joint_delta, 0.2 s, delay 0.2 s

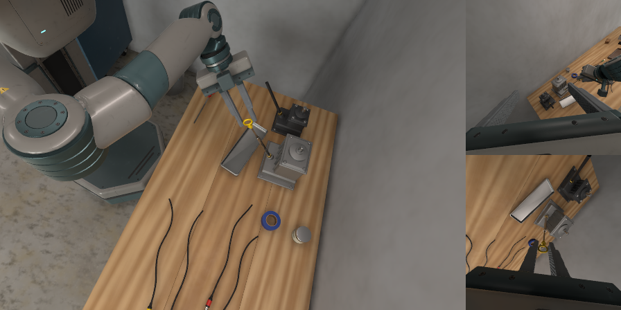R joints 94 12 -91 103 -124 92 -34, 683 32 256, 61 -4 -79, 65 59 48, 26. L joints 93 65 -45 133 79 -89 -140, 556 296 519, 80 -23 -55, -36 -92 -14, 128. Torso joints 771. Camera 752 -353 807, -8 44 -90, 87 47 15

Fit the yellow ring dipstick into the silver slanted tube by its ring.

R463481473449456458491474 L500500500501500500501500
